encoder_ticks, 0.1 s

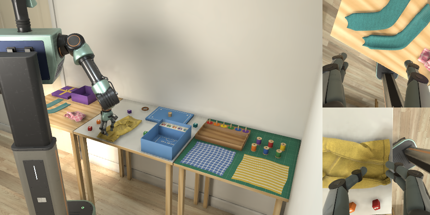R joints -42 30 117 23 -72 -134, 195 -342 847, 0 0 -100, -85 53 0, 42, tips 0 -30 145, 12 29 146, -12 29 146. L joints 24 0 77 0 -101 90, 544 237 946, 0 0 -100, 0 -100 0, 126, tips 0 75 145, 12 -74 147, -12 -74 147. Torso joints 881. Base. Camera -1449 -622 1819, 90 -3 -44, -3 -100 0
1571,2393,3378,2311,1227,522,42,0,-30,145,12,29,146,-12,29,146,2321,2048,2924,2047,898,3072,126,0,75,145,12,-74,147,-12,-74,147,881,0,0,2048

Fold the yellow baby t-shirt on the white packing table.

1576,2379,3365,2304,1231,511,42,0,-30,145,12,29,146,-12,29,146,2321,2048,2924,2047,898,3072,126,0,75,145,12,-74,147,-12,-74,147,881,0,0,2048
